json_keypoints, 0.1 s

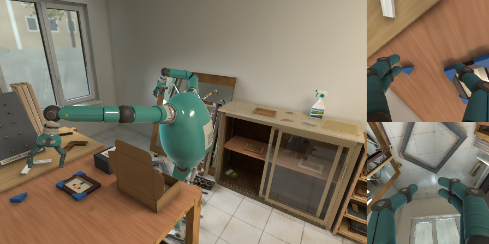R 383 -308 127, 36 -7 -93, 24 97 2, 35, tips 0 -27 146, 12 26 147, -12 26 147. L 274 834 93, 10 28 -95, -67 -69 -27, 98, tips 0 59 145, 12 -57 147, -12 -57 147. Base. Camera -608 1313 637, 38 -84 -38, -91 -42 2
{"right": {"points": [340.4, -299.0, 238.9, 376.3, -334.6, 126.6, 389.7, -280.9, 127.5], "thumb": [0.0, -26.7, 145.6], "index": [11.5, 25.6, 146.9], "middle": [-11.5, 26.1, 146.5]}, "left": {"points": [262.0, 800.6, 207.2, 233.8, 793.7, 76.6, 313.3, 875.2, 108.7], "thumb": [0.0, 58.6, 145.2], "index": [11.5, -56.9, 146.6], "middle": [-11.5, -56.9, 146.5]}, "base": [0.0, 0.0, 0.000]}

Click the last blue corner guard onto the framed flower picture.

{"right": {"points": [340.3, -298.9, 238.8, 376.3, -334.5, 126.5, 389.7, -280.7, 127.4], "thumb": [0.0, -26.8, 145.6], "middle": [-11.5, 26.2, 146.5]}, "left": {"points": [280.7, 789.2, 196.3, 269.0, 809.4, 64.1, 333.3, 890.4, 125.5], "thumb": [0.0, 59.1, 145.9], "index": [11.5, -58.0, 146.1], "middle": [-11.5, -58.1, 146.3]}, "base": [-0.2, 0.0, 0.000]}
